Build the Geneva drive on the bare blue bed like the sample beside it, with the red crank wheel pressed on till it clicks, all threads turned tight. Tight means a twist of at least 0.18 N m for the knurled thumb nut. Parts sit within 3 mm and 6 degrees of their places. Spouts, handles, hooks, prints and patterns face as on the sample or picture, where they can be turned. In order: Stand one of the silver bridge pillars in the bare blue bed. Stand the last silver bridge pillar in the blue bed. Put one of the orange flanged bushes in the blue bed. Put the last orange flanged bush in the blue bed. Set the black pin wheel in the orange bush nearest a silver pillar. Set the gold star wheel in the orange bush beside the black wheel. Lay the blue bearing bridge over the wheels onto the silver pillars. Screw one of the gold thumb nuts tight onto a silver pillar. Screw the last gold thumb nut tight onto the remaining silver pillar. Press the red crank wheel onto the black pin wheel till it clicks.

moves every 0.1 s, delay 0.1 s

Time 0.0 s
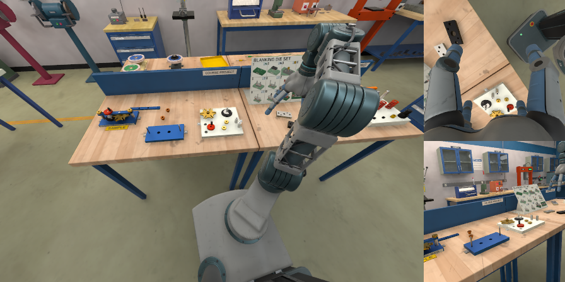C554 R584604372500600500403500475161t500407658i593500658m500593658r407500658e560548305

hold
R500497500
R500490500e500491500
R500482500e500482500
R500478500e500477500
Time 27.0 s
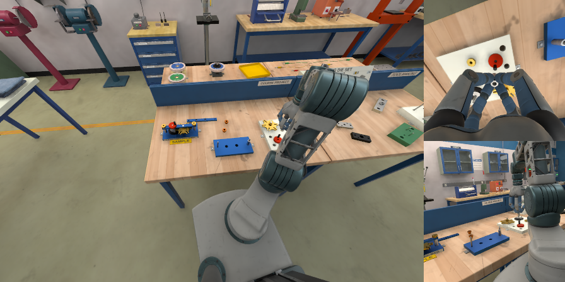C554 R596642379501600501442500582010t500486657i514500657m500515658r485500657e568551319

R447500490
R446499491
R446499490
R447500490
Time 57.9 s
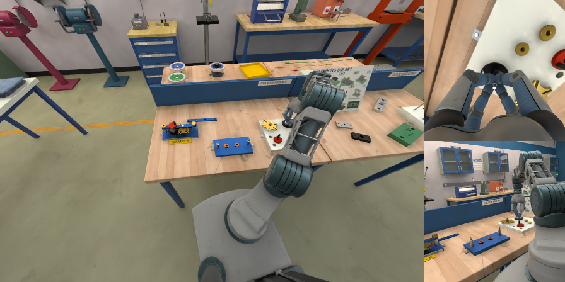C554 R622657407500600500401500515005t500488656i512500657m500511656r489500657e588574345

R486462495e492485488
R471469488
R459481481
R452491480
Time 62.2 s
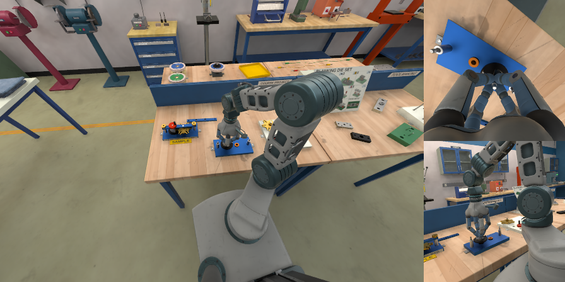C554 R521655365500600500401500513005t500488656i512500657m500511656r489500657e551549313

R500505499i465498474r535498474
R500504499i465498474r535498474
R500504500i465498474r535498474
R500505500i465498474r535498474
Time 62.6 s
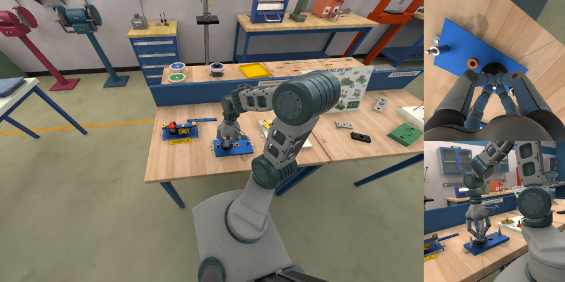C554 R521657365500600500401500513004t500488656i512500657m500511656r489500657e550549314

Ri465498474r535498474
R500504500i465498474r535498474
Ri465498474r535498474
R500500500i465498474r535498474
Ri465498474r535498474
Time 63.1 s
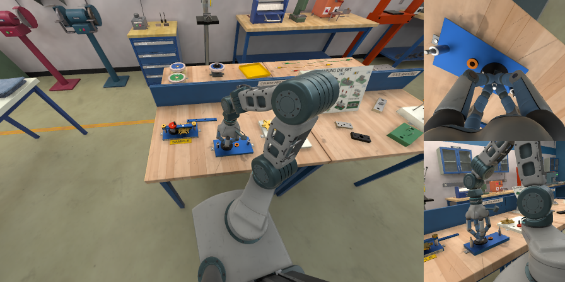C554 R521657365500600500401500513004t500488656i512500657m500511656r489500657e550549315

R500500500i465498474r535498474
Ri465498474r535498474
Ri465498474r535498474
Ri465498474r535498474
Rt500519488i469498479m500472480r531498478
Rt500508496i486499493m500488493r514499493
Rt500499500i501500500m500501500r499500500
R500499499t500497500i503500500m500503500r497500500
R500498499t500496500i504500500m500504500r496500500
R500494500t500491500i509500499m500509500r490500499
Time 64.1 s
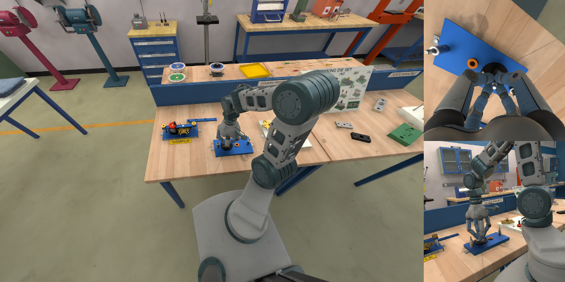C554 R521657365500600500401500513009t500486657i514500658m500514657r487500658e550549314

R501488500r489500499
R505478503t500495501m500506501r493500500
R512470507500501500500i502500500r498500500
R525475514500505500500
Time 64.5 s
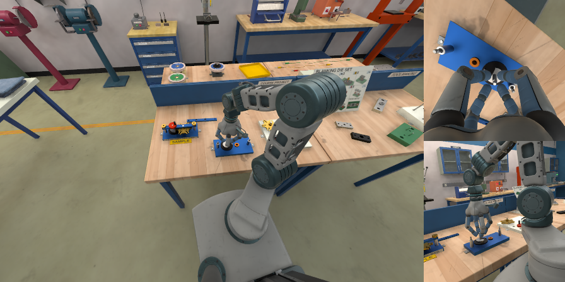C554 R522652365500600500401500513025t500477657i522500657m500522657r477500657e552548311

R537487521499509500500
R545498525499510500500
R547504526500510500500
R547505525500511500500
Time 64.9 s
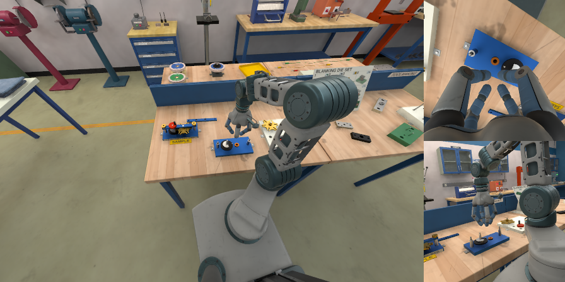C554 R536645373500600499403500523026t500477658i523500657m500523658r477500657e555548311

R546506525500511500500
R546506525501511499500
R547506525501511499500
R546505525501510499500
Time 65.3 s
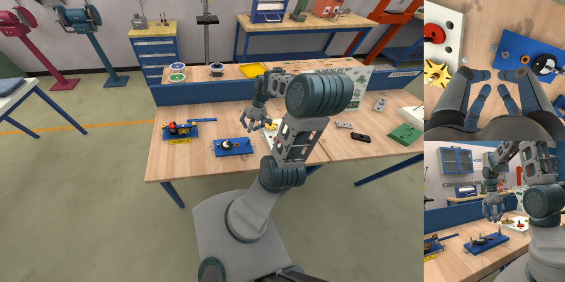C554 R556647384499600499408500539026t500477658i523500657m500523658r477500657e559550320

R546506526500510500500
R546506526501510500500
R545506525501511499500
R538505521501509499500
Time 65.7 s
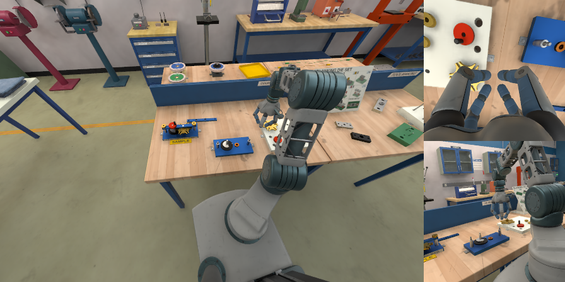C554 R577650395499600499415499552026t500477658i523500657m500523658r477500657e566555330

R529505517501507499500
R520505511500505499500
R512504507
R506503504
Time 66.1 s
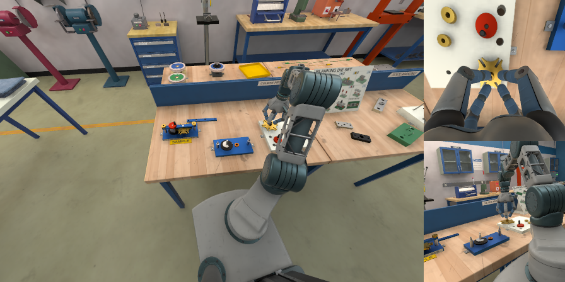C554 R590652402499600499421500562026t500477658i523500657m500523658r477500657e572560338

R502503502501500500500
hold
hold
hold
